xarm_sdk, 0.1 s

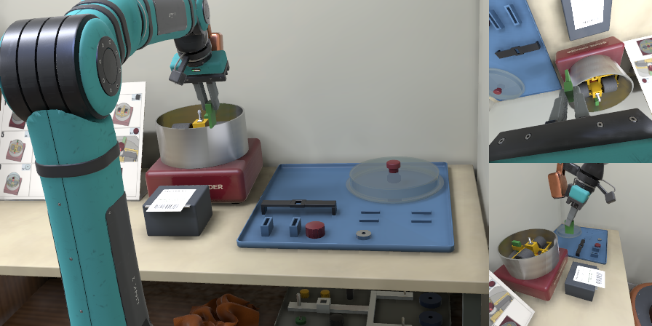R 656 -220 1016, 37 -16 -92, 39 92 0, 13. Camera -726 -94 1369, 93 -13 -34, -17 -98 -11
arm.set_servo_cartesian([655.8, -219.8, 1015.5, -179.9, 23.4, 157.1])
arm.set_gripper_position(100)

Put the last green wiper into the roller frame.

arm.set_servo_cartesian([713.3, -192.9, 1026.6, -179.9, 23.3, 157.5])
arm.set_gripper_position(0)
